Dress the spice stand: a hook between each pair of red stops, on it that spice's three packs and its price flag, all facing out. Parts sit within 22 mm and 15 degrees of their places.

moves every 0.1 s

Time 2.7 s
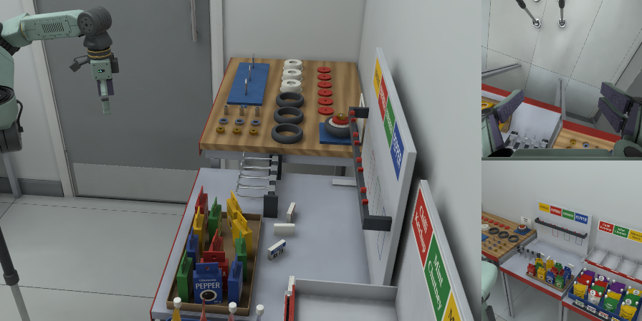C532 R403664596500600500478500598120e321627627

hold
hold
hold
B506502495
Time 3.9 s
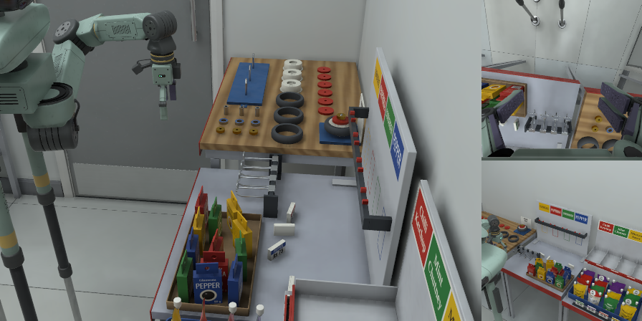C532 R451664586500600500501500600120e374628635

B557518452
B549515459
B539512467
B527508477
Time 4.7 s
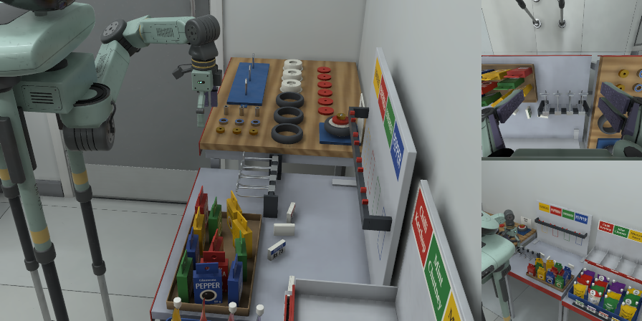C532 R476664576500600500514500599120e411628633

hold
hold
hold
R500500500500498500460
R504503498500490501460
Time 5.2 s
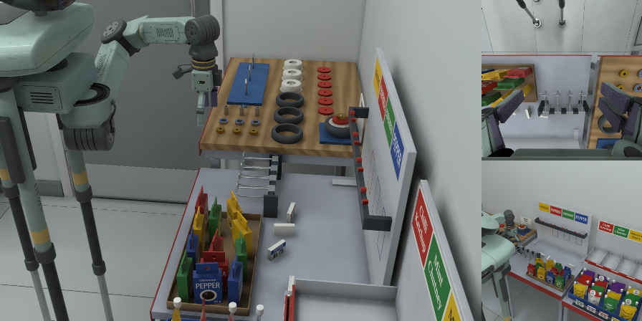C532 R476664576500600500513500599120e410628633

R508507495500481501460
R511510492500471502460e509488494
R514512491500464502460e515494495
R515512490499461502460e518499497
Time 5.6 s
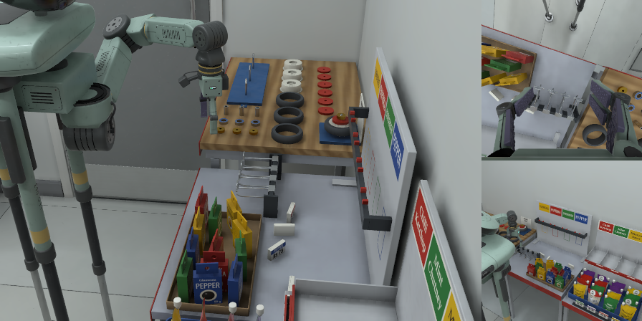C532 R480668573497600500476500597091e414624631

R515513490499461502460e518504499
R515512490499461502460e514498497
R515513490498460502460e516505498
R515512490498460501460e513505499
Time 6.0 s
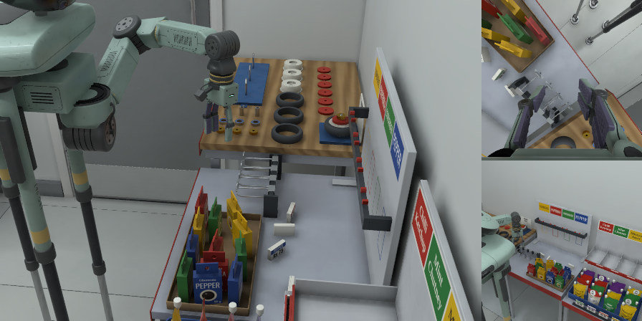C532 R486673569495600496428499569054e421624630

R515513490498460501466e515513502
R515512490498461500500e512508500
R516513490497460500500e512514502
R516513490497460500500e509508500
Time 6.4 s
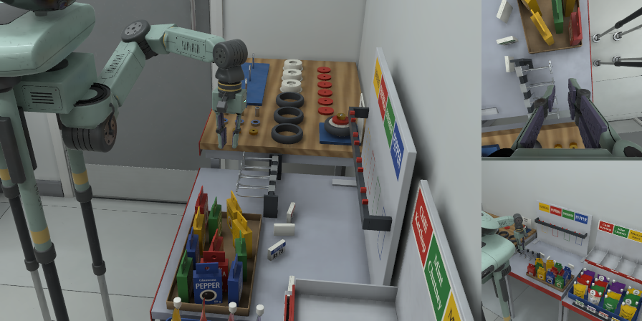C532 R493679565498600491402500520021e427629630

R515513490498461500500e507502499
R515512490498461499500e508506500
R515512490498460499500e508505500
R516514490497459499500e507499497
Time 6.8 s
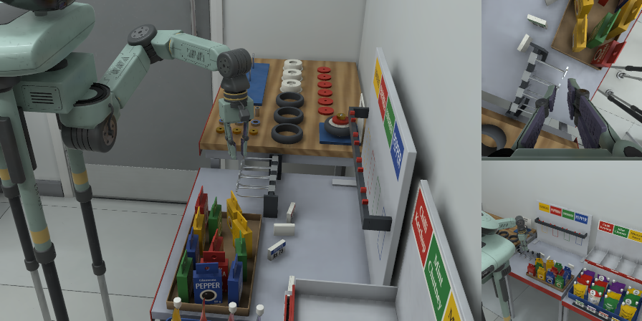C532 R498683561504599488404500471021e431631630

R515513491498461498500e508503498
R515512491498460498500e510503497
R516512491498460498500e511499495
R516513490499460497500e515503495
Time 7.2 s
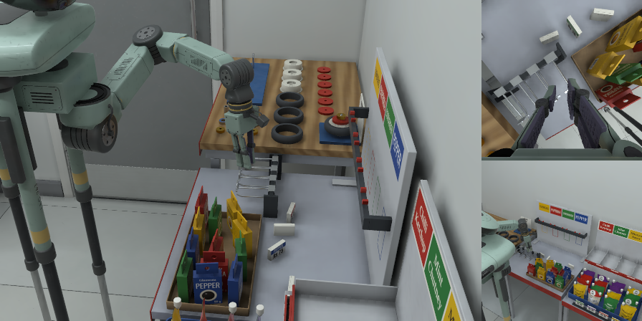C532 R505689557512599489435500424021e435630628

R515515490499461497500e517503494
R512518492499468498500e515499493
R510521495499475498500
R505516498500486499500
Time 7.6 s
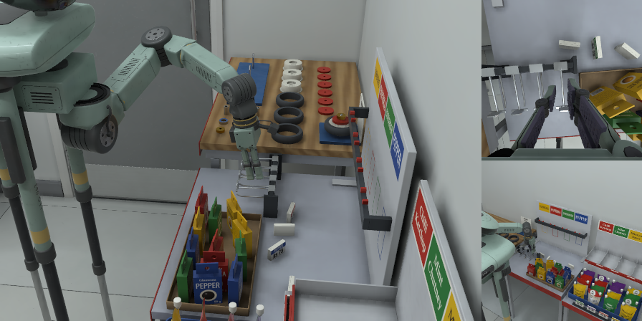C532 R511697553519598496482500402021e441631625

R502508499
R500502500
R500501500
hold
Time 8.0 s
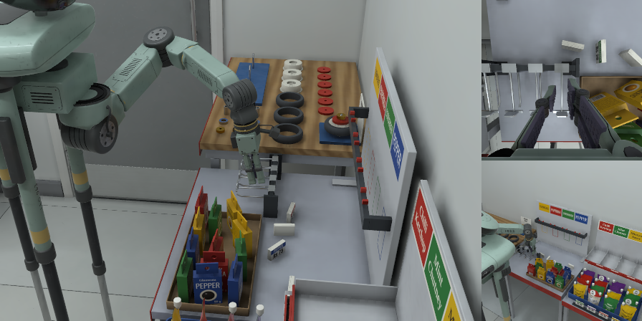C532 R511699553519598497487500401021e442631625

hold
hold
R499511500
R499522500
R499532500
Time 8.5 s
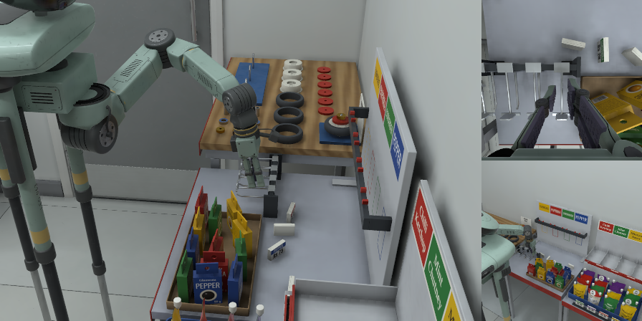C532 R511703553519598498487500401021e443633625

R499534500
R499532500
R500526500
R500515500500500499500
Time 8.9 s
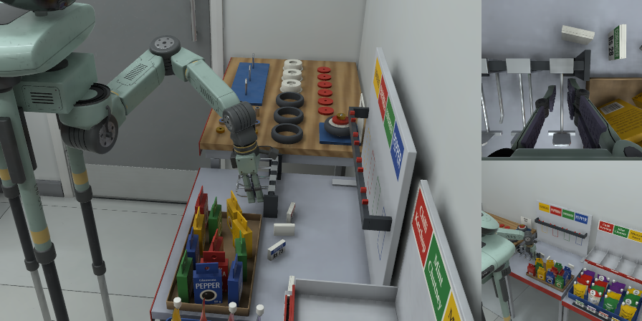C532 R511716553519598497486500401021e445638625

hold
hold
R499500500500500500480
hold
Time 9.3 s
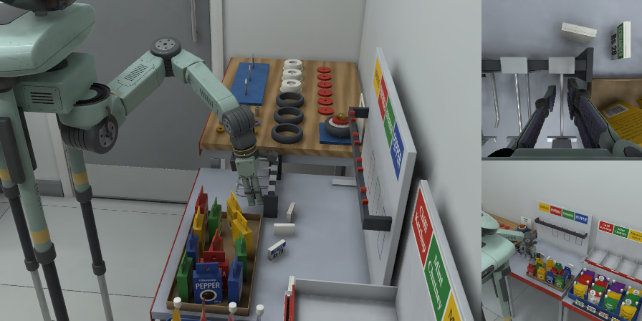C532 R511717553520598497486500401020e445639626

hold
hold
hold
hold
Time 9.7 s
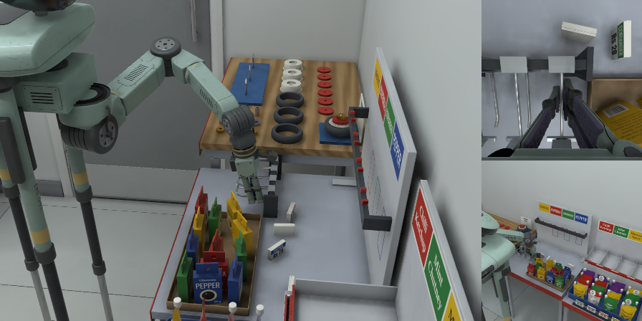C532 R511717553520598497486500401004e445639626

hold
hold
R500489500
R500476500
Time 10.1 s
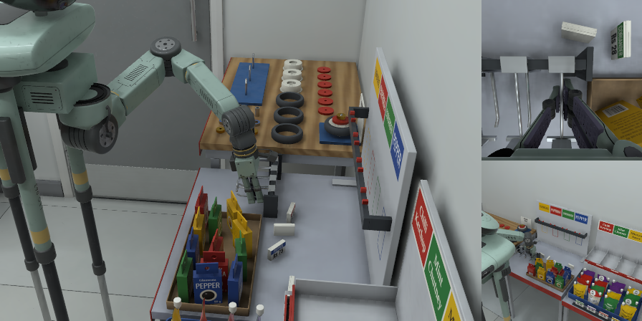C532 R511716553520598497486500401004e445638626

R499461500
R499454498500500500500
R503454487e504483492
R509459474e522497486
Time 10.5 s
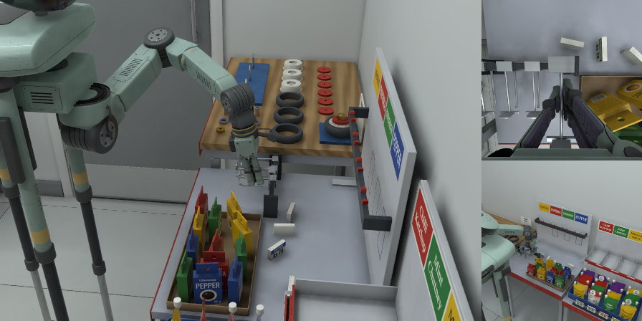C532 R511699552520598497487500401004e443631624

R516467462e536500477
R520473455
R522475452500500500500e543498465
R521476451500500500500e542503463
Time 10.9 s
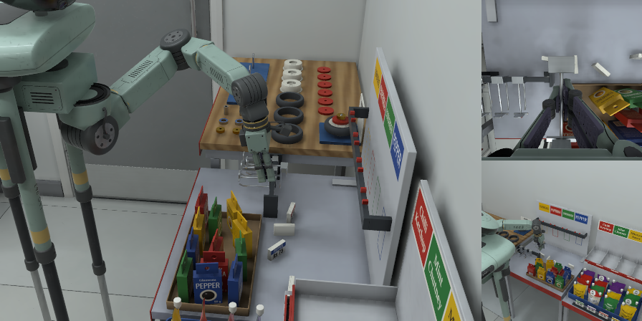C532 R518687534519598498487500401004e459630613

R522478453e538500460
R522478453500500500500
R522476452
R521477452500500500500
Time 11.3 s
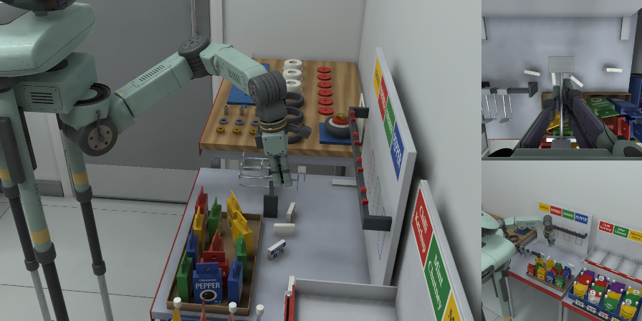C532 R527677515518598498487500401004e473628595

R521477452
R521477452
R522476452
R522476453
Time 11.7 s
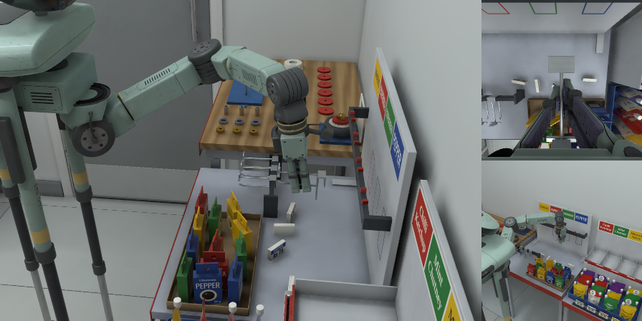C532 R535668495517599498487500401004e481624573

R523478454
R525480457500500500500
R528486467
R529493479
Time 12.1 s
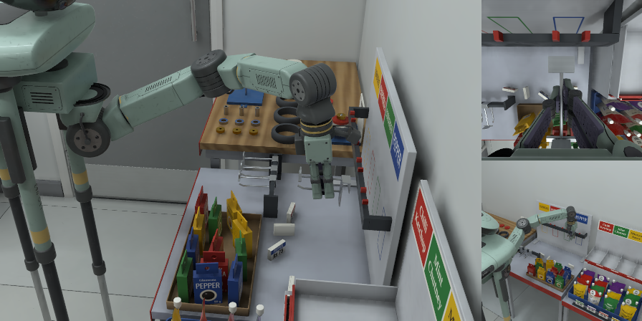C532 R545660477516599498487500401004e484623549

R522499492
R512500498
R505501501
hold
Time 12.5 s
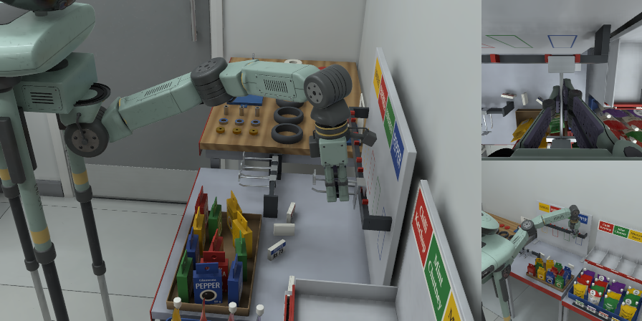C532 R551659475517599498487500401004e484624542

hold
R501500500
hold
hold
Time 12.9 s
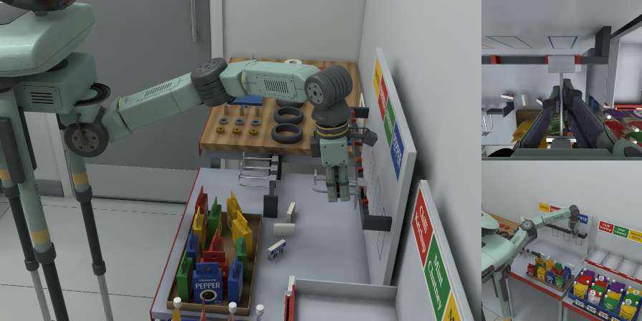C532 R551659475517599498487500401004e484624542

hold
R504504499500500499500
R508508498501500499500
R507510498501500499500
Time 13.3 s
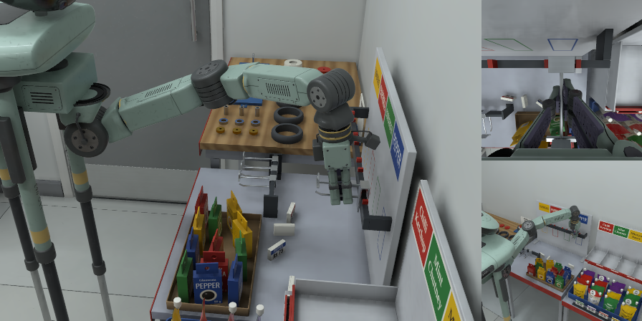C532 R553661475517598498487501401004e484625541

R503510498
R500510500
R500512500
R500512500
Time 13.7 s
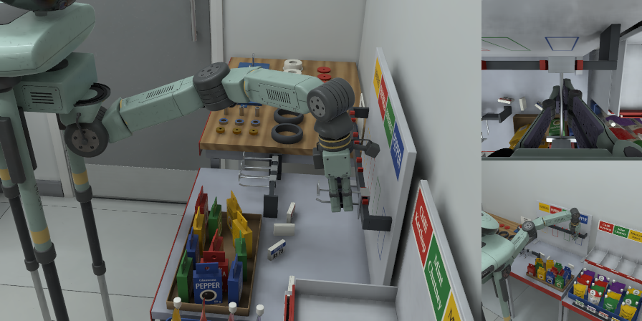C532 R553666474518598499487501401004e485627542

R500511500
R500507501
R500503500
hold
hold
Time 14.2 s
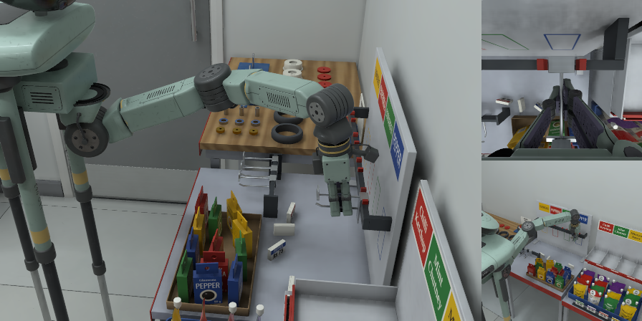C532 R553668474518598499487501401004e486628543

R500501500500500500540
R500501500500500500540
R500501500500500500540
R500500500500500500540
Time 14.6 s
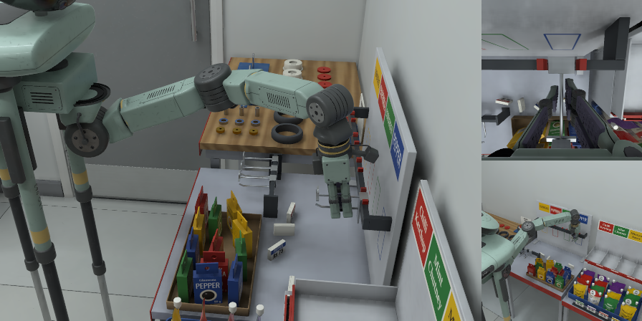C532 R553669474518598499487501401016e486628543

hold
hold
hold
hold
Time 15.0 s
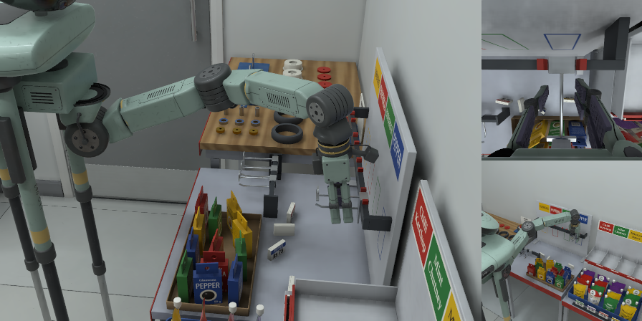C532 R553669474518598499487501401048e486628543

hold
hold
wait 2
R488500501500500500512
R474500503
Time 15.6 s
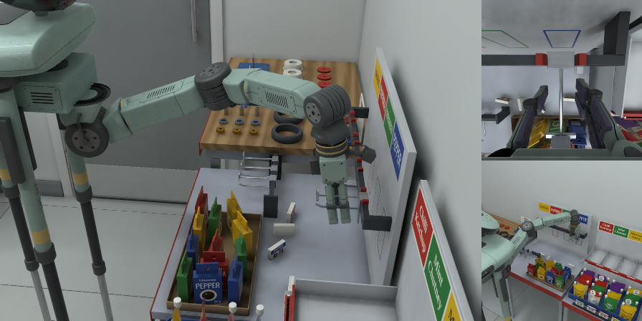C532 R550669474519598499487501401051e486628544

R459499505
R453500508
R453502514500500501500e495495538
R459505523e498508540
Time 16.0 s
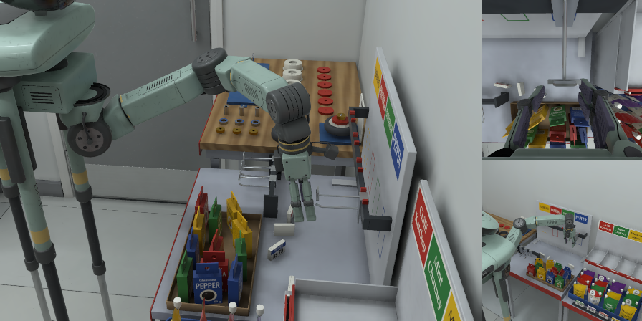C532 R532669479519598499487501401060e484624559

R472510537e497514546
R482514550e491513553
R489515556e486510555
R490516558500500501460
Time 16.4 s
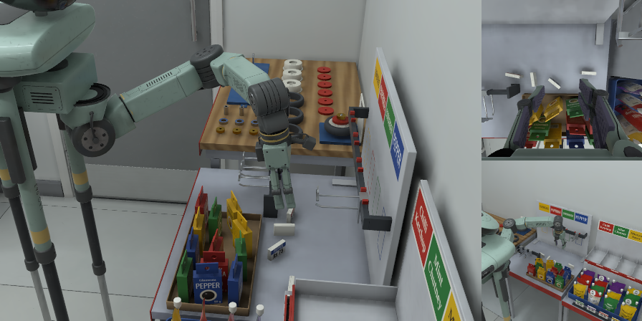C532 R525675498519598498487501401060e481629579

R490517559
R490517558500500500500
R490516557
R490516557
